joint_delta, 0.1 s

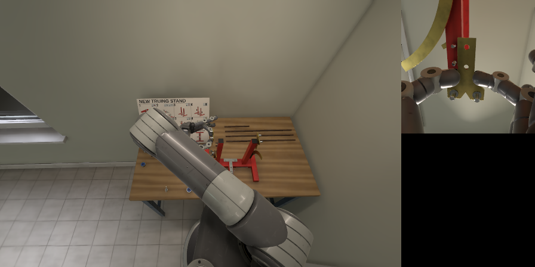R joints -66 69 -18 82 -73 118 22, 459 214 266, 13 -98 -15, 99 13 5, 16, tips 0 -23 159, 30 95 176, 0 16 160, -30 101 174. Torso joints 975. Base. Camera 8 172 981, 54 12 -83, 22 -98 0

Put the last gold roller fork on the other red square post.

R498503497509494502487485t500509495i500500500m500486493r500506495 B500500500
